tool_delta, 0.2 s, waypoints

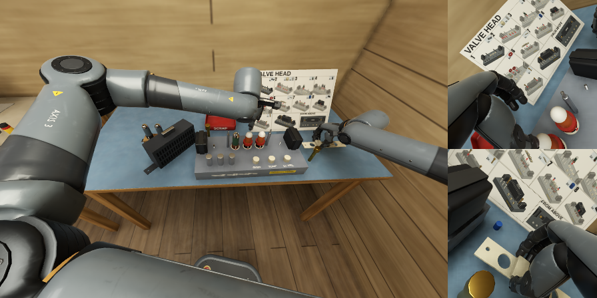R 439 498 476, 1 100 0, -6 0 100, 30, tips 17 24 123, 26 70 125, 6 70 124, -13 42 57. L 121 379 479, 0 100 1, -40 1 -91, 52, tips 16 -12 124, 27 -81 124, 6 -81 125, -13 -40 67. Camera 1358, 0 75 66, 100 0 0

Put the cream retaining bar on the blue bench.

R500500510500500499486t504531489i499483495m500484494r500500500 L539500510500500499499t500500500i500500500m500500500r500500499
